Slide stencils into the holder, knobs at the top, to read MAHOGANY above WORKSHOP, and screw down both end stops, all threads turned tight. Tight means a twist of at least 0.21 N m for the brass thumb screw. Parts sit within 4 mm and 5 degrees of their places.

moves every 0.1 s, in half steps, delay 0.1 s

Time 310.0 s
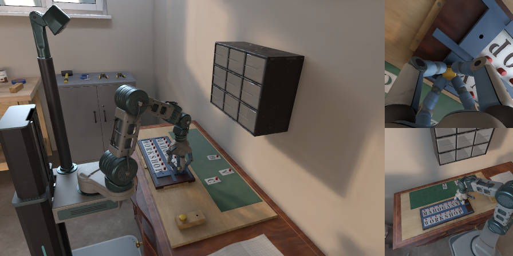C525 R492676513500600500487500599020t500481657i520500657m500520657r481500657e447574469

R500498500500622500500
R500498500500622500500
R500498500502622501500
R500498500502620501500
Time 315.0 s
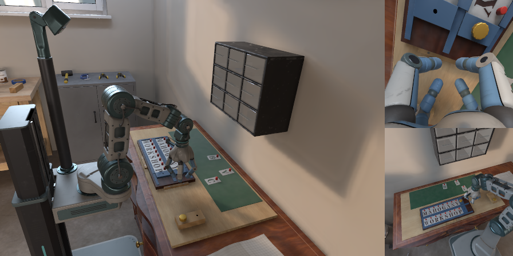C525 R494670487500600500600500504042t500469658i530500657m500530657r470500657e438572456

R507500431500396500500
R508500432498396499500
R506500433498396499500
R506500433498396499500
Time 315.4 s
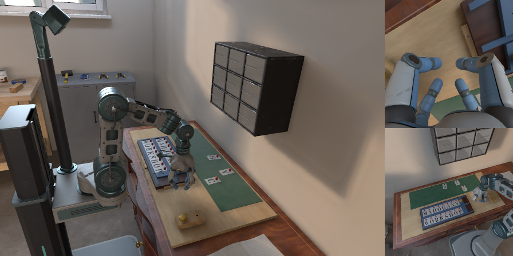C525 R495670473500600500570500571042t500469658i531500657m500531657r470500657e435572450

R507500431500396500500
R507500430500396500500
R506500427498396499500
R506500422498398499500
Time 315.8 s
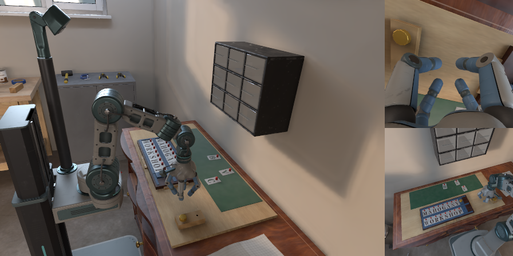C525 R496670458500600501502499600042t500469658i531500657m500531657r470500657e433572446

R508500419498404499500
R508500417498414499500
R506500427498436499500e500508474
R506500444500464500500
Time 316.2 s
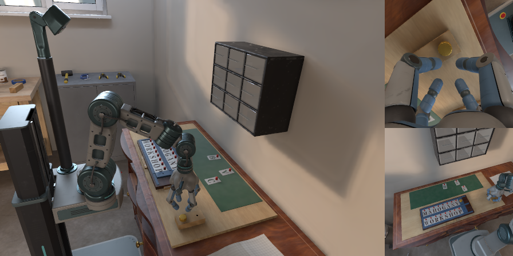C525 R498670441500600500438500578042t500469658i531500657m500531657r470500657e433573441

R502500464500484500500
R502500484
hold
hold
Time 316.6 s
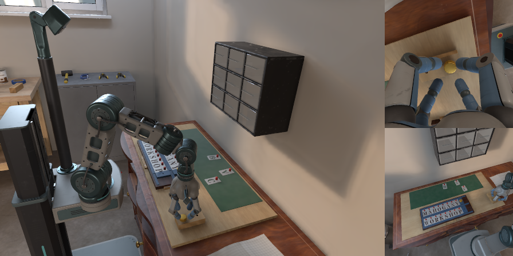C525 R498670433499600500425499566042t500469658i531500657m500531657r470500657e433574438

hold
R497516503
R493530501
R494530500
